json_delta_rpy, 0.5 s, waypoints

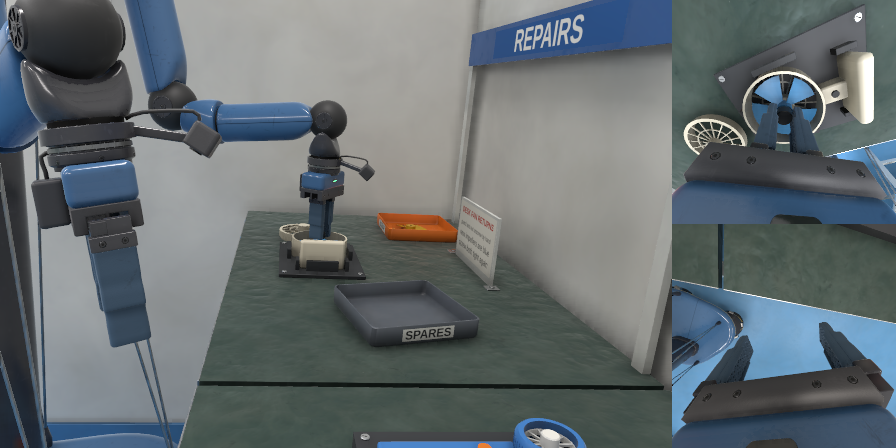R 450 -442 146, 17 -2 -98, 62 -78 12, 94. L 471 222 56, -1 0 -100, -27 -96 0, 21. Base. Camera 700 -825 335, -18 95 -24, 98 20 7

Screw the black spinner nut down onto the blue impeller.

{"right": {"position": {"x": 0.0, "y": -0.1, "z": 0.0}}, "left": {"position": {"x": 0.1, "y": -0.1, "z": -0.3}, "rotation": {"roll": 0.0, "pitch": 0.0, "yaw": -29.3}, "grip": 0.00}, "base": {"forward": 0.0, "left": 0.1, "turn_left": 0.0}}
